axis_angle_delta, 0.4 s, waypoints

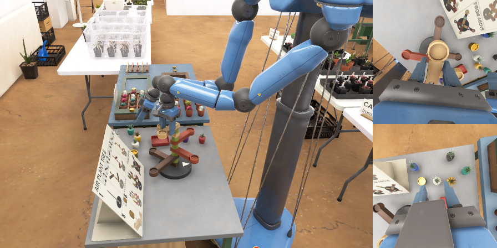R 519 -422 195, 47 -17 -87, -34 -94 0, 45. L 479 -168 257, -1 0 -100, 38 -92 0, 42. Base. Camera 960 831 989, -42 -73 -53, -87 49 2

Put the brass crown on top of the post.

right position: 1.7 1.7 0.1; rotation: 0.10 0.45 0.89 16.6; gripper: 6.1
left position: 0.3 0.3 4.7; rotation: -0.06 -0.84 0.53 0.1
base: 0.0 0.0 0.0
